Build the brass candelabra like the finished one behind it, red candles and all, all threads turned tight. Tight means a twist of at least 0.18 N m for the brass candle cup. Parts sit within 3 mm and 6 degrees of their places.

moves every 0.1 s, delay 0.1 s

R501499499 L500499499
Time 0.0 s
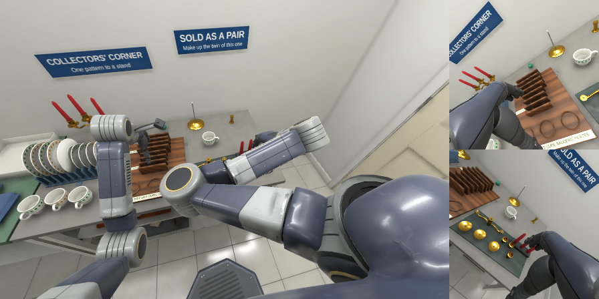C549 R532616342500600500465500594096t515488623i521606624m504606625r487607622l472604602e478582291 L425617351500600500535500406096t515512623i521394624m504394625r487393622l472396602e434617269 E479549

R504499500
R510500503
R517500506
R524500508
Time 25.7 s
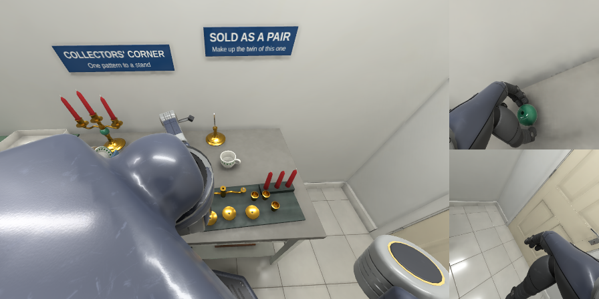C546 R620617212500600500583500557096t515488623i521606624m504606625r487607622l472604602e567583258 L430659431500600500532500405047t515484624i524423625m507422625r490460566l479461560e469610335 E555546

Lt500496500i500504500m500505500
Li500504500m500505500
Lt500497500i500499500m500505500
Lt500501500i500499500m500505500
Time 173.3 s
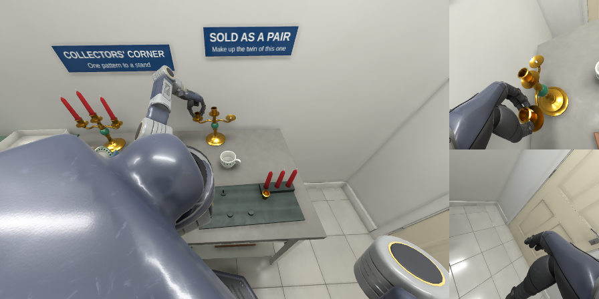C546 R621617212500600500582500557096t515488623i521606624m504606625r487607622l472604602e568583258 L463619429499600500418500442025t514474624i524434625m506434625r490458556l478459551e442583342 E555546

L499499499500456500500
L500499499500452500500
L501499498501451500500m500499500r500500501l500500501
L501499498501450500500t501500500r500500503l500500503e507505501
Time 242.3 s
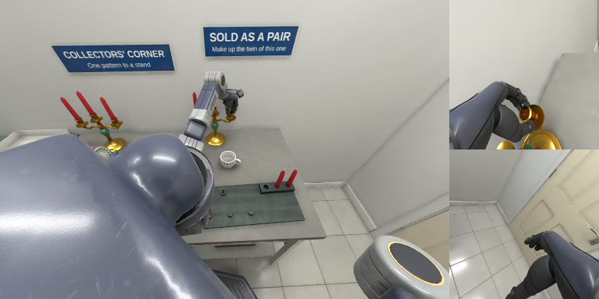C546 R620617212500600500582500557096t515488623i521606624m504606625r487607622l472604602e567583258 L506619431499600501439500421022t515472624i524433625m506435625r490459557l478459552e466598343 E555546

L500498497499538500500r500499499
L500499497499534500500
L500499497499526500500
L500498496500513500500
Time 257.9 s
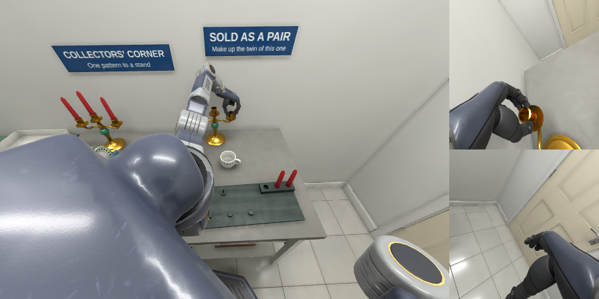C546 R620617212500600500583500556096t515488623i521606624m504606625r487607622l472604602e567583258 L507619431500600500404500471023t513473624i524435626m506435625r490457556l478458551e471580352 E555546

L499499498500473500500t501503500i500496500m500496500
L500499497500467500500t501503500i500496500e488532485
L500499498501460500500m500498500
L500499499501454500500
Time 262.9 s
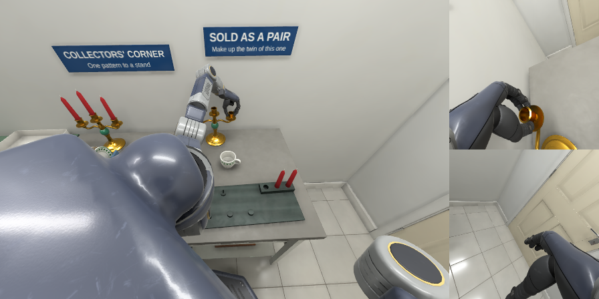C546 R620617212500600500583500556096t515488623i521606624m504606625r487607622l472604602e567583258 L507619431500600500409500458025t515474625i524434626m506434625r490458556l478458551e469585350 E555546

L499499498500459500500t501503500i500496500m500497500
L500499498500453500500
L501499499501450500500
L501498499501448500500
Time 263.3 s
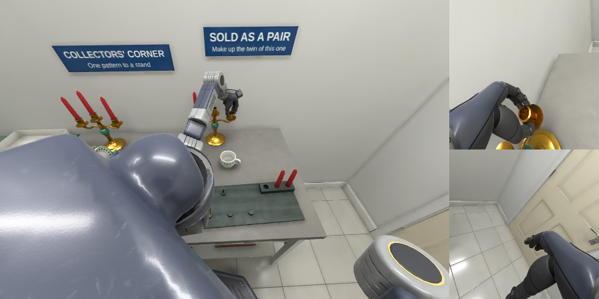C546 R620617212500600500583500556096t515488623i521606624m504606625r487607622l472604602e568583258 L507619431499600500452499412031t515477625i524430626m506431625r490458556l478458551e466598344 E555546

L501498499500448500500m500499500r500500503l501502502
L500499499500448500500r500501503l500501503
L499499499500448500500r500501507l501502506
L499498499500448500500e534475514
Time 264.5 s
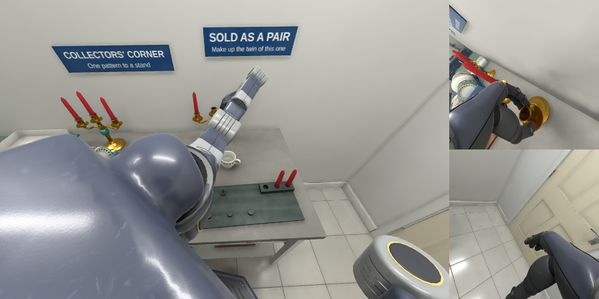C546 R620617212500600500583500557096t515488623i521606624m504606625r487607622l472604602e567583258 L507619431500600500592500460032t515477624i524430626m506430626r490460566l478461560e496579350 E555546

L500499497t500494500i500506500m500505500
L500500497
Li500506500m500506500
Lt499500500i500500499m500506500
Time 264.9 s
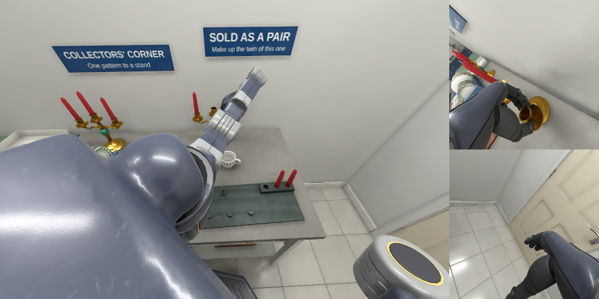C546 R620617212500600500583500556096t515488623i521606624m504606625r487607622l472604602e567583258 L507619431500600500592500460025t515474625i524434626m507434626r490460566l479461559e495580350 E555546

Lt500496499i499503499m500502499
L500500497500502500500t500491498i499505499m500503498r500500498l500500498
L500499498500514500500t501488497i499507499r500500497
L500499498500526500500t500491498i499506499l500500497
L499499498500533500500i499506498m499504498r500500497
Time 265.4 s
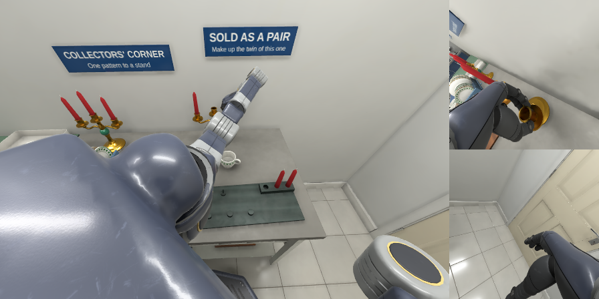C546 R620617212500600500583500557096t515488623i521606624m504606625r487607622l472604602e567583258 L507619431500600500588500452023t516472624i524434626m507435625r490460565l479461558e493583350 E555546

L499499498500540500500t500491498r500500497l501499498e466529491
L500499498500547500500t500490497i499507498m500505498l501499498
L500499498500550500500t499489497r500500497l501499498
L500499498500549500500l500500498
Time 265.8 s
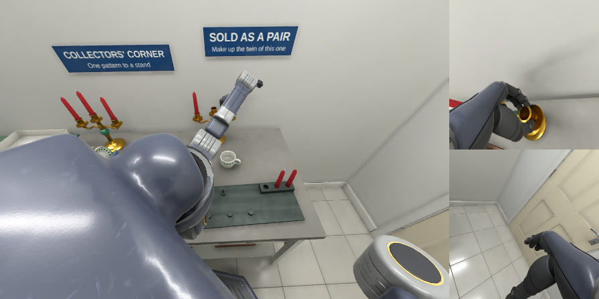C546 R620617212500600500583500557096t515488623i521606624m504606625r487607622l472604602e567583258 L507619431500600500546500411022t517472624i524434626m506435625r490460561l479460555e478597345 E555546

L500498498501532500500t497490497i499508498r500500497l500500498
L500498498501512500500m500504499l500500498
hold
Lt495490498r499499498l500499498
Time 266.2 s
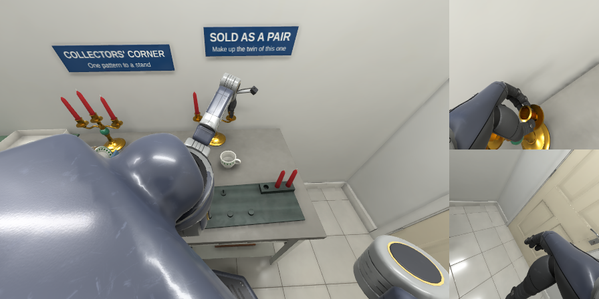C546 R620617212500600500582500557096t515488623i521606624m504606625r487607622l472604602e568583258 L507619431499600501500501400021t518471624i524434626m506436625r491460558l479460553e471601342 E555546

Lt495488497i499509498m500505499
L501501498t496481494i498513496m500508497
L501503498500501500500t496479493i498514496m500509496r500498499
L500503498499508500500
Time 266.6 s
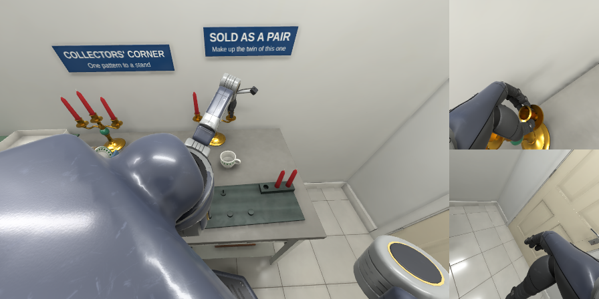C546 R620617212500600500583500557096t515488623i521606624m504606625r487607622l472604602e567583258 L507619431500600501501501400021t518471624i524435626m505436625r490459557l478459551e471601342 E555546

L500503498499516500500
L500503498499520500500
L500503498499521500500e491497500
L500503498499520500500
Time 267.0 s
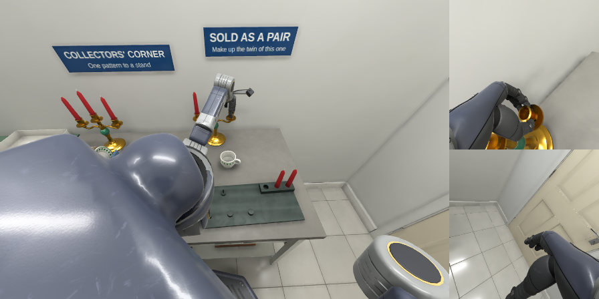C546 R620617212500600500583500556096t515488623i521606624m504606625r487607622l472604602e567583258 L507620431500600501478500402020t518471624i524435626m505436625r490457556l478459551e469602342 E555546

L501503498500520500500t494479493
L501502497500521500500
L501502497499521500500
L501502498499514500500t492479493
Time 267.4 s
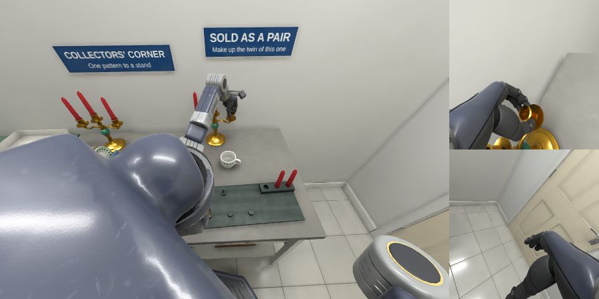C546 R620617212500600500582500557096t515488623i521606624m504606625r487607622l472604602e567583258 L507620431500600501451501413020t519471624i524434626m505437624r490457556l478459551e466600343 E555546

hold
Lt489479493m501506498
hold
Lt494483495i499511497m501505498
L502500497t496493498i500504499m501502499
L502498497t500501500i500499500m500499500
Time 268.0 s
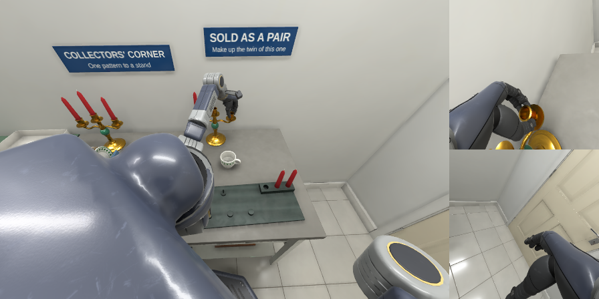C546 R620617212500600500583500557096t515488623i521606624m504606625r487607622l472604602e567583258 L507620431500600501445501417020t520471624i524434626m505437624r490457556l478459551e466599343 E555546

Lt500502500i500498500m500498500
Lt499503500i500497500m500497500
Lt499504500i500496500m500497500
Lt498507500i500493500m500492500r500502503l500502502
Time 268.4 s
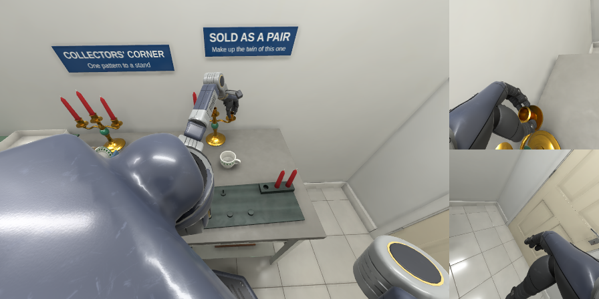C546 R620617212500600500582500557096t515488623i521606624m504606625r487607622l472604602e567583258 L507619431500600500444500417026t520474624i524431626m505434625r490457556l478459551e466598343 E555546

Lt496506500m501491500r500502506l500502505
Li500497499m501494500r500502506l500501504
L498498499t497502500r500500503l500500503
L498498499m501500500r500500502l500500502
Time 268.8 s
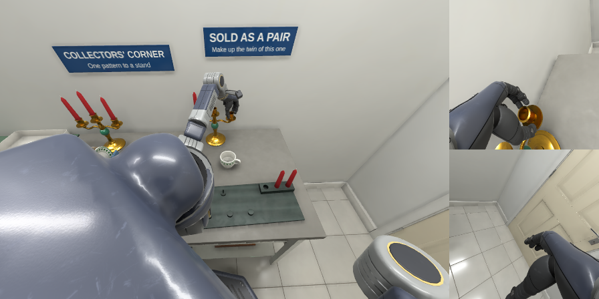C546 R620617212500600500583500556096t515488623i521606624m504606625r487607622l472604602e567583258 L507619431500600500444500417039t517480624i524426625m505425625r490460562l478460555e466598343 E555546

Lt499500500r500500502
Lt499500500r500501503l501500502
Lr500500502
Lr500500502l501500502
L500494499
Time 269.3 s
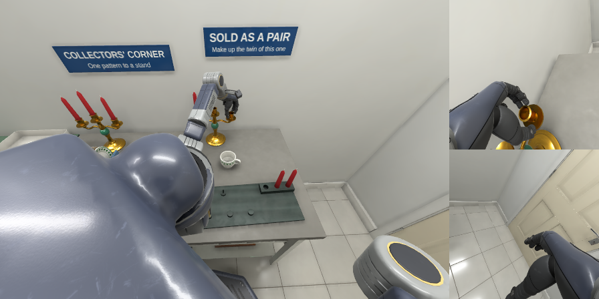C546 R620617212500600500583500557096t515488623i521606624m504606625r487607622l472604602e567583258 L506619431500600500444500417040t515481624i524426625m506425625r490460565l479460558e466598344 E555546

L500485499r500500501
L504477492l500500501
L511475479500498500500
L517476467500496500500
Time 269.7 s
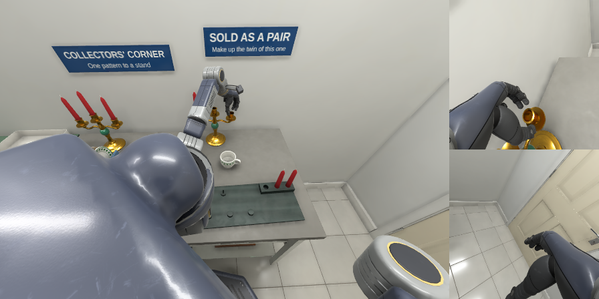C546 R620617212500600500583500557096t515488623i521606624m504606625r487607622l472604602e567583258 L508613429500600500444500417040t515481624i524426625m506425625r490460566l479461559e466596344 E555546

L521480460500496500500e500511494
L522485456500496500500e501512493
L521490454499496500500e504513492
L521496452e506515490
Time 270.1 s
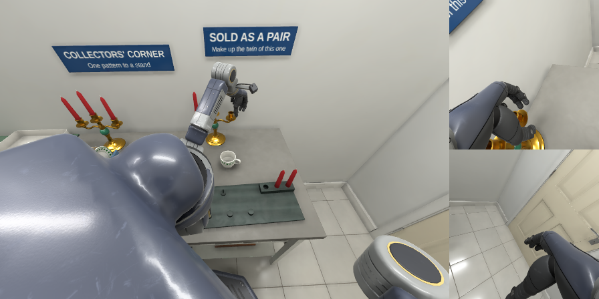C546 R620617212500600500583500556096t515488623i521606624m504606625r487607622l472604602e567583258 L517605412500600501449501414040t515481624i524426625m506425625r490460566l479461559e466601342 E555546

L520503451499499500500e506518488
L518508451e505519485
L516512452
L517515453
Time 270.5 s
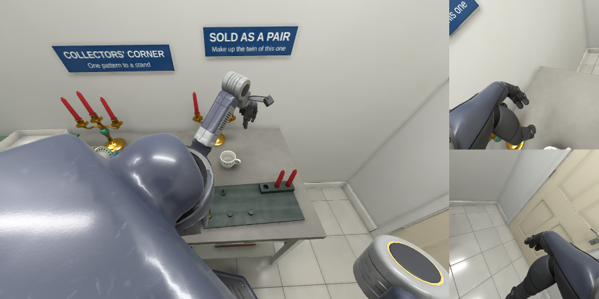C546 R620617212500600500583500556096t515488623i521606624m504606625r487607622l472604602e567583258 L525607391500600501451501413040t515481624i524426625m506425625r490460566l479461559e468609336 E555546

L520516454
L523516456500500501500
L526516457500499501500e511513486
L528515459e512510488
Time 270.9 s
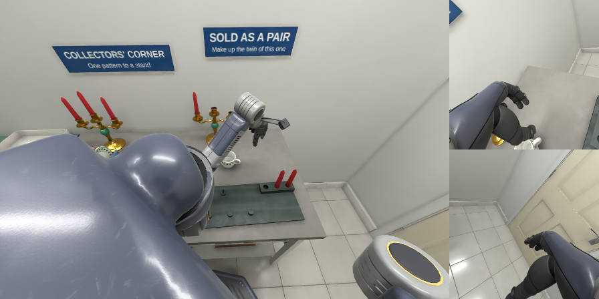C546 R620617212500600500583500556096t515488623i521606624m504606625r487607622l472604602e567583258 L534614372500600501451500413040t515481624i524426625m506425625r490460566l479461559e471618327 E555546

L529514460500499500500e514509490
L530514461500498500500e516507491
L530514464499498500500e517505493
L527512469e516502496
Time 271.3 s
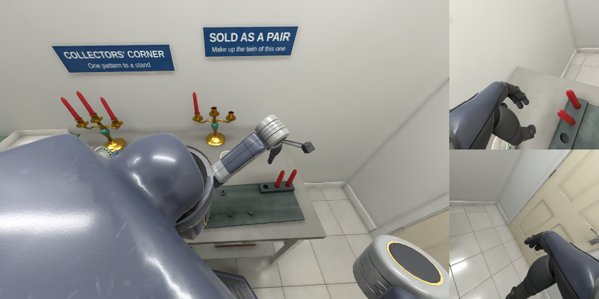C546 R620617212500600500583500557096t515488623i521606624m504606625r487607622l472604602e567583258 L547621355499600501454500411040t515481624i524426625m506425625r490460566l479461559e477622322 E555546

L520509477500499500500
L512505486
L505502494
hold
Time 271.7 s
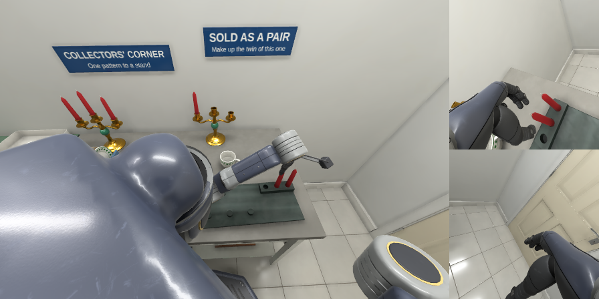C546 R620617212500600500583500557096t515488623i521606624m504606625r487607622l472604602e567583258 L555624346499600500455500411040t515481624i524426625m506425625r490460566l479461559e482623321 E555546

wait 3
L500499499
hold
L500499499
hold
hold
L501508499
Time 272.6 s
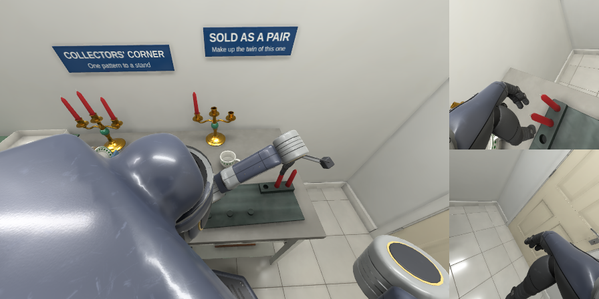C546 R620617212500600500583500557096t515488623i521606624m504606625r487607622l472604602e567583258 L555624346499600500455500411040t515481624i524426625m506425625r490460566l479461559e483623321 E555546

L501516499
L501520499
L500519500
L499518500
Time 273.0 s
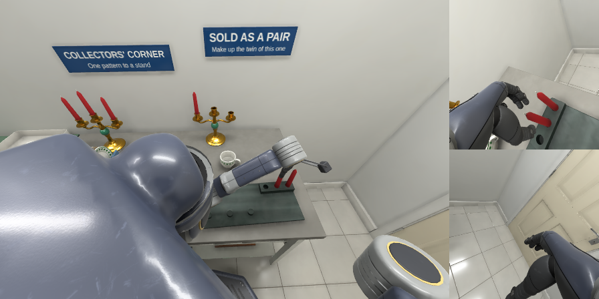C546 R620617212500600500583500557096t515488623i521606624m504606625r487607622l472604602e567583258 L556630346499600500455500411040t515481624i524426625m506425625r490460566l479461559e481625317 E555546

L499515499
L499509499
hold
hold
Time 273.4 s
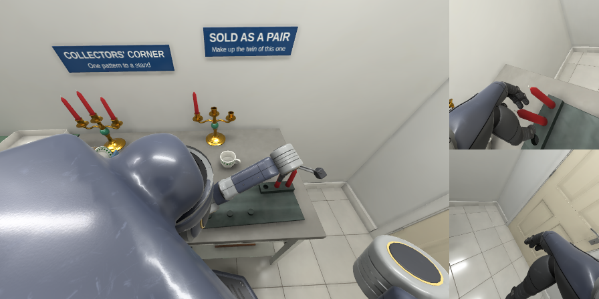C546 R620617212500600500583500556096t515488623i521606624m504606625r487607622l472604602e567583258 L556636347499600500455500411040t515481624i524426625m506425625r490460566l479461559e479628312 E555546

hold
Lt500495500i500504500m500504500
hold
Lt500495500m500504500
Lt500496500i500504500m500504500
